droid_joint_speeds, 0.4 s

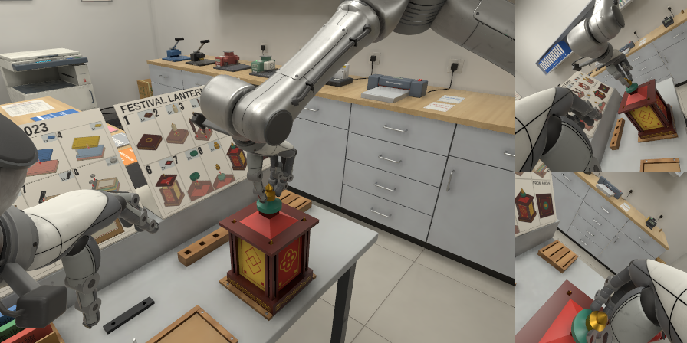R joints 121 18 -106 91 117 -95 169, 585 24 242, 0 0 -100, 6 -100 0, 22, tips 15 31 133, 27 69 135, 7 68 135, -11 47 60. L joints 44 106 -38 120 146 -41 -48, 522 352 304, 17 -29 -94, -48 81 -34, 104, tips 9 10 133, 25 -112 135, 6 -113 135, -11 -113 131. Torso joints 702. Base. Camera 187 463 584, 63 -64 -45, -72 -69 -2

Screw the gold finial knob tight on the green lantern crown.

[0.00, 0.01, 0.00, 0.02, -0.02, 0.01, -0.02, 0.66, -0.002, -0.012, 0.000, -0.002, 0.014, 0.000, 0.000, 0.018, -0.001, 0.000, -0.006, 0.021, 0.00, 0.00, 0.00, 0.00, 0.00, 0.00, 0.00, 0.00, 0.000, 0.000, 0.000, 0.000, 0.000, 0.000, 0.000, 0.000, 0.000, 0.000, 0.000, 0.000, 0.000, 0.000, 0.000, 0.000]
